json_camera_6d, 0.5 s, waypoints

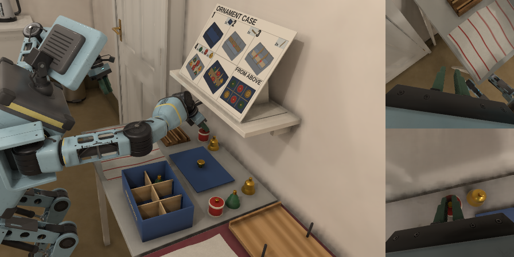R 58 -3 1437, 50 55 67, 47 48 -74, 11. L -410 -183 1507, 31 89 34, -36 44 -82, 22. Base. Camera 1587, 7 -85 -52
{"right": {"position": [0.058, -0.003, 1.437], "rotation": [0.732, -0.681, 0.021, 0.467, 0.478, -0.744], "gripper": 0.011}, "left": {"position": [-0.410, -0.183, 1.507], "rotation": [0.877, -0.136, -0.460, -0.363, 0.441, -0.821], "gripper": 0.022}, "base": [0.000, 0.000, 0.000]}

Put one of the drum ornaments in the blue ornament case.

{"right": {"position": [0.056, -0.014, 1.427], "rotation": [0.724, -0.690, 0.012, 0.467, 0.477, -0.745], "gripper": 0.000}, "left": {"position": [-0.410, -0.183, 1.507], "rotation": [0.877, -0.136, -0.460, -0.362, 0.440, -0.821], "gripper": 0.022}, "base": [0.000, 0.000, 0.000]}
